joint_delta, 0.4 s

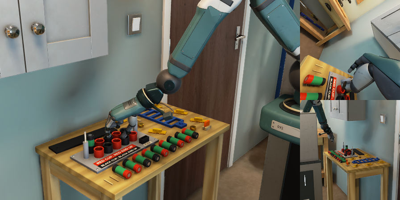R joints 49 32 120 -22 -25, 435 -427 135, -1 -37 -93, 87 -47 17, 19, tips 15 23 124, 15 71 126, 6 43 74. Torso joints 657. Base. Camera 1113 300 628, -70 -61 -35, -66 75 2

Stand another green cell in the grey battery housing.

R447530533471242501t500500500i500499500m500500500 B500500500
